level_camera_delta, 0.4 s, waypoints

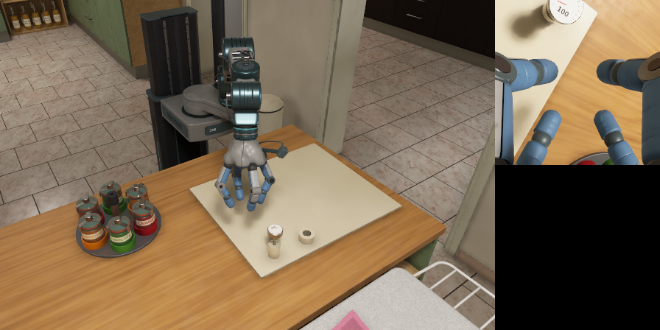R -2 681 800, 0 94 -34, -93 -12 -34, 58, tips 0 -38 157, 38 0 157, 0 38 158, -38 0 157. Base. Camera 847, 0 58 81, 100 0 0

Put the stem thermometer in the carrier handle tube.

R577520469499445516501t500500500i500500500m500500500r500500500 B500500500
